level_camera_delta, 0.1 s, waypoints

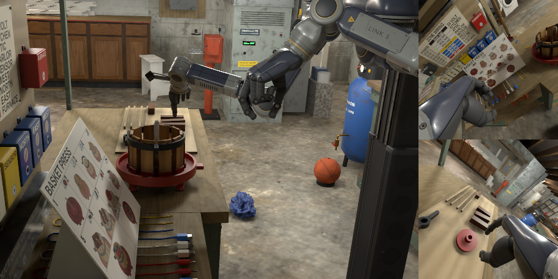R -109 478 1633, -3 98 18, -5 -18 98, 58, tips 15 23 125, 21 76 126, 5 116 117, -15 129 112, -32 113 96. L 123 270 937, 0 100 0, 99 0 10, 28, tips 15 -26 125, 24 -69 125, 6 -68 125, -9 -40 66, -21 -39 60. Base. Camera 621, 1 34 94, 100 -4 0

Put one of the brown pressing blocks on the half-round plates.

R503517548502500501503t500500500m499506500r500500500l500501499 L500500500501500501501t500501500m500501500r500500500l501500500 B500500500
